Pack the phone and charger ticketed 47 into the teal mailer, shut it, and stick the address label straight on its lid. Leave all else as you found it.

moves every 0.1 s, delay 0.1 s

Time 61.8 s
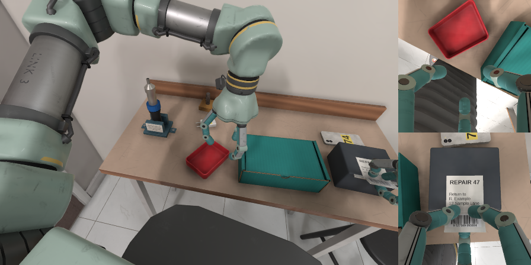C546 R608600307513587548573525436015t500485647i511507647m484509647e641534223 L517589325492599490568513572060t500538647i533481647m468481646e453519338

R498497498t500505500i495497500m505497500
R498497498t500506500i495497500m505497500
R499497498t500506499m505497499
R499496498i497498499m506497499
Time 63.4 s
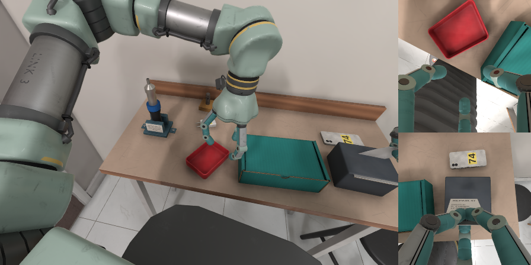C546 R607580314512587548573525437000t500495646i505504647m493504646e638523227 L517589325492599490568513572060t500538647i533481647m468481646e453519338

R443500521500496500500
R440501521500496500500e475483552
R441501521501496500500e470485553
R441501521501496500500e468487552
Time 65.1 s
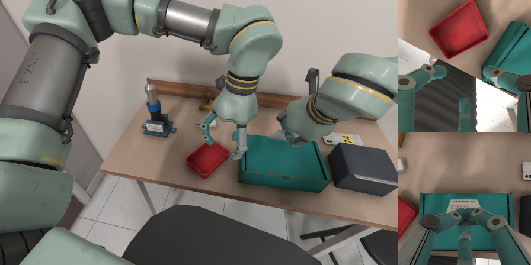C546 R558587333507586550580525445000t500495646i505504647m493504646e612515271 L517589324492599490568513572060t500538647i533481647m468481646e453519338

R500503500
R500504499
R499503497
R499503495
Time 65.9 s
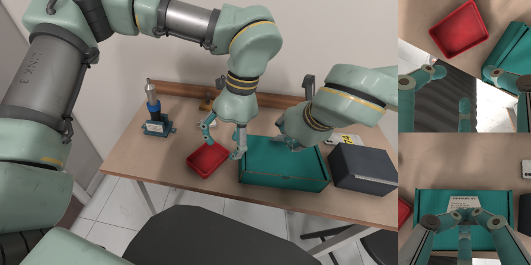C546 R558590331509587549581522446000t500495646i505504647m493504646e612516273 L517589324492599490568513572060t500538647i533481647m468481646e453519338

hold
hold
hold
R499502496t500518488i475485479m523487481
R499506492t500504494i490493490m510494491
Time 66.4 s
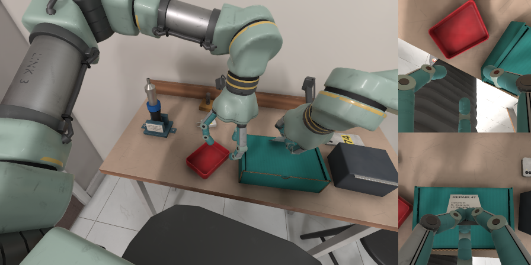C546 R558590331509587549581522446000t500495646i505504647m493504646e612516273 L517589325492599490568513572060t500538647i533481647m468481646e453519338

R498509489t500488499i508504498m493504498
R498510490t500483501i515508500m487508501
R498511491t500485502m486509502
R499513492m487508502
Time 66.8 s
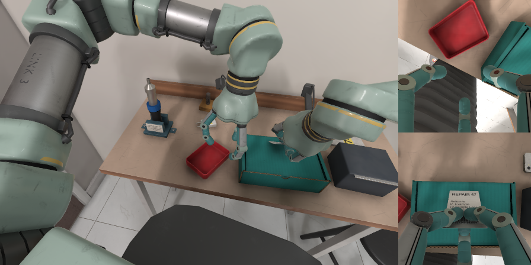C546 R557593328509587549581522446010t500485645i510505645m489506644e612517273 L517589325492599490568513572060t500538647i533481647m468481646e453519338

R499513493m491505501
R499512495
R499510496
R499508497m500501500
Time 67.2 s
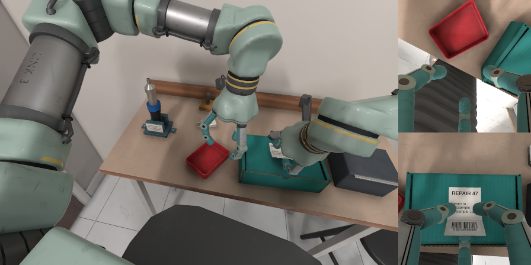C546 R557598325509587549581522446033t500477647i520511647m476514647e612520275 L517589325492599490568513572060t500538647i533481647m468481646e453519338

Rm502499500
R499501499499500500500m503499500
R500499500494501501500m503498500
R500499501488501502500m503498500
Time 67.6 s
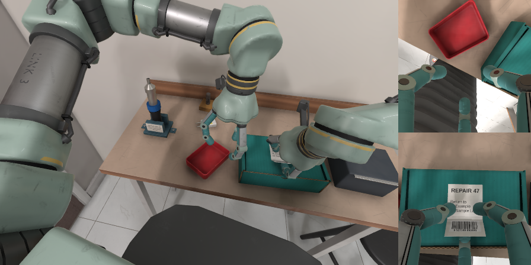C546 R557600325509587549581522445033t500477647i520511647m476514647e612522276 L517589325492599490568513572060t500538647i533481647m468481646e453519338

R500499503484500503500m503498500
R500499504483500503500e495498504
R500500504483500503500m503499500
R500500504483500503500
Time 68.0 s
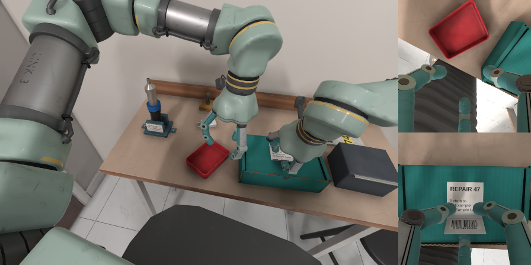C546 R557601326507594533580514442031t500477647i520511647m479512647e611521276 L517589325492599490568513572060t500538647i533481647m468481646e453519338

R500500504483500503500
R501501504483501504500m501499499
R501502504483501503500
R501503504483500503500
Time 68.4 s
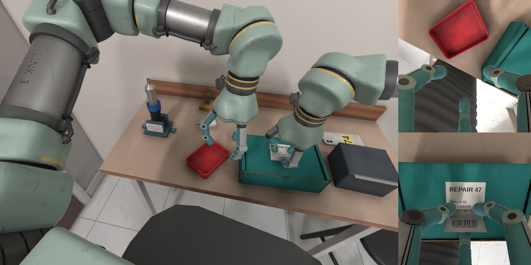C546 R557602327503599511579504439029t500477647i520511647m481512647e608522279 L517589324492599490568513572060t500538647i533481647m468481646e453519338

R500503504484500503500m499500500
R500503502485500503500
R500502501489500502500
Rm498500501
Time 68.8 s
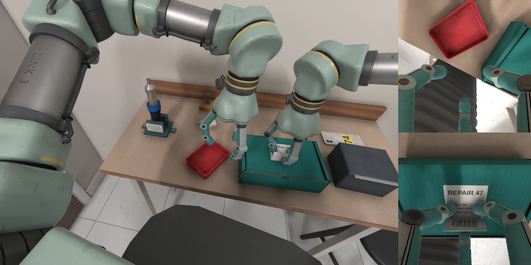C546 R557603328499599490579495439029t500477646i520511647m482511646e604525284 L517589324492599490568513572060t500538647i533481647m468481646e453519337

hold
hold
Rm490506500
Rm486508501
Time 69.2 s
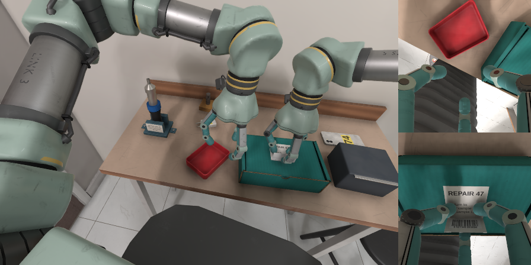C546 R558603328498599485579492440030t500477646i520511647m480512647e602525285 L517589324492599490568513572060t500538647i533481647m468481646e453519338

Rm486508501
Rm485509500
Rm484509500
Rm484509500
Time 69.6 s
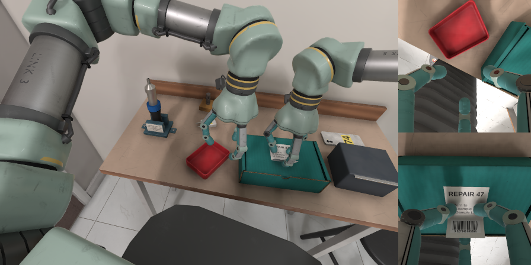C546 R557603328498599485579493440037t500478646i519512646m470518648e603525285 L517589324492599490568513572060t500538647i533481647m468481646e453519337

Rt500498501m484509499
hold
hold
hold
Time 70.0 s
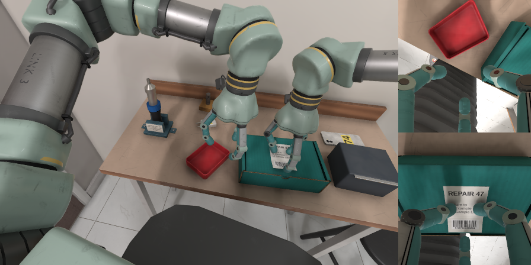C546 R558603328498599485579493440050t500478646i520511646m453528648e602525285 L517589324492599490568513572060t500538647i533481647m468481646e453519338

R499498498
R499496499501500500500
R500493504505500499500m505497500
R502492509510501499500m504497500
R502494513514501498500m503498500
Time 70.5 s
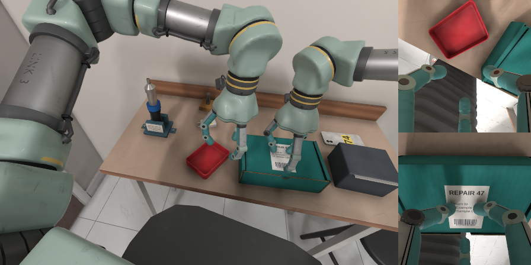C546 R557602329498599487579493439052t500477647i520511647m452528647e603525285 L517589324492599490568513572060t500538647i533481647m468481646e453519337

R502497512514501498500
R501501508509500498500
R501505504
R500507500501500500500
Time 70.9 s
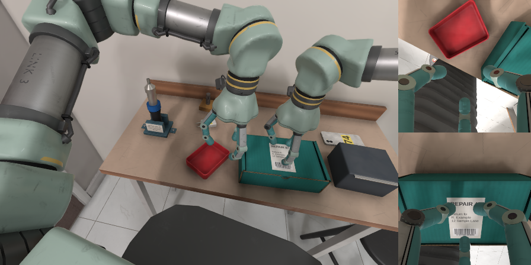C546 R558601334500600502579501438050t500477647i520511647m455526647e604523283 L517589324492599490568513572060t500538647i533481647m468481646e453519338

R500506499
hold
Rm500500499
hold
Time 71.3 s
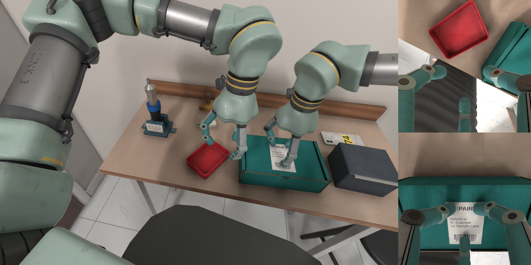C546 R558603334500600503579502438050t500477647i520511647m455526647e605525283 L517589324492599490568513572060t500538647i533481647m468481646e453519338

Rm499500499
hold
R499498499
R499489499m501500500
R500476496t500499500i501500500m500501500
R503463486503500499500t500486500i512507500m495503500
R505457472506500499500t500485500i514508500
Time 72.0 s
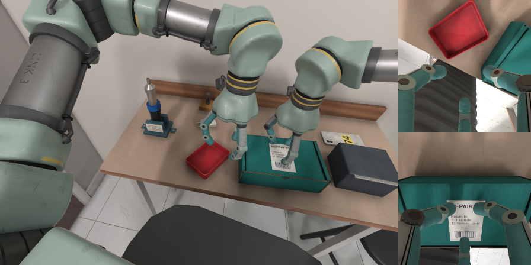C546 R558600334500600503579502438050t500476647i520511647m455526646e605523282 L517589324492599490568513572060t500538647i533481647m468481646e453519337

R508455462509500499500m497501501
R509457459509500499500m502499501
R508466466507500499500t500498500m504498501
R504477476504500499500m506497500
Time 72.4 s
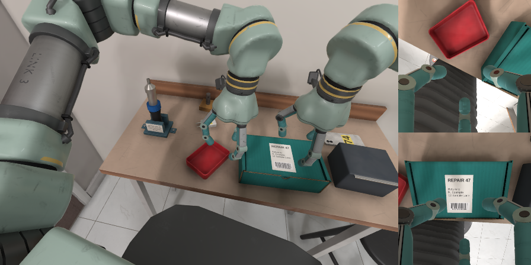C546 R561584323502599513579507439073t500462647i533519647m451528647e612512270 L517589324492599490568513572060t500538647i533481647m468481646e453519338

R501488487m506496500
R500495495m506496500
R499498499500500500500m506496500
R499499499m506496500
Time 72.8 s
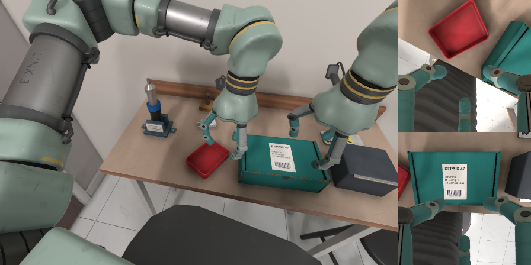C546 R562578317503599517579508439069t500461647i534519647m457524647e615509264 L517589325492599490568513572060t500538647i533481647m468481646e453519338

Rm507496500
hold
hold
hold
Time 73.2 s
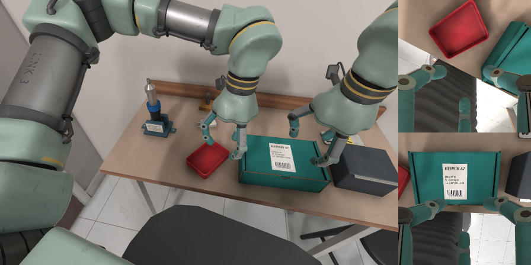C546 R562578317502599517579509439063t500461647i534519647m464520647e615509264 L517589325492599490568513572060t500538647i533481647m468481646e453519338

hold
hold
hold
hold
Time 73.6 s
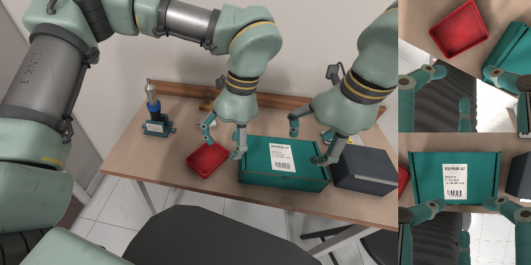C546 R562578317502599517579509439063t500461647i534519647m466520647e615509264 L517589325492599490568513572060t500538647i533481647m468481646e453519338

hold
hold
hold
hold
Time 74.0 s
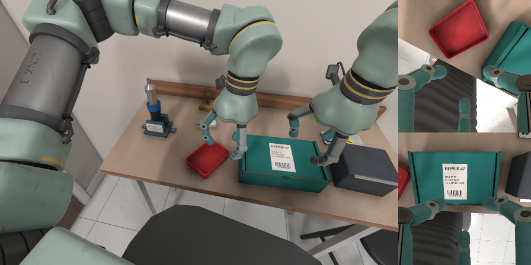C546 R562578317502599517579509439063t500461647i534519647m466520647e615509264 L517589325492599490568513572060t500538647i533481647m468481646e453519338

done
